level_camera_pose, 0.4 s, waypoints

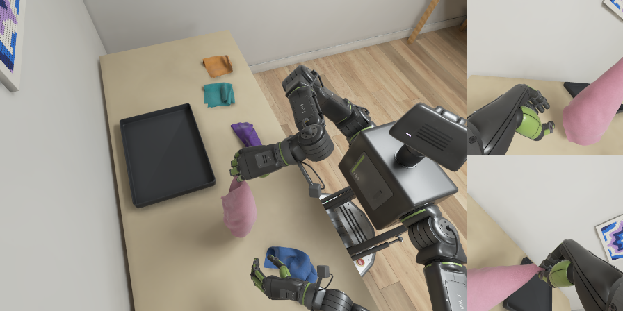R 23 671 344, -35 91 22, -90 -27 -34, 0, tips 14 39 125, 20 51 126, 4 49 125, -13 47 122, -27 49 110. L 94 871 170, -31 57 77, 94 8 32, 26, tips 15 -26 125, 21 -67 125, 4 -67 125, -12 -68 121, -28 -70 110. Base. Camera 1835, 0 85 52, 100 0 0
R506668336465591522410473466000t500500500i500500500m500500500r500500500l500500500 L523718292469557577594508532026t500500500i500500500m500500500r500500500l500500500 B500500500

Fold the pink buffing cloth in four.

R508668337461591513420473446000t503520492i499487495m501497499l500501500 L522718293478558579597507521026r500499500
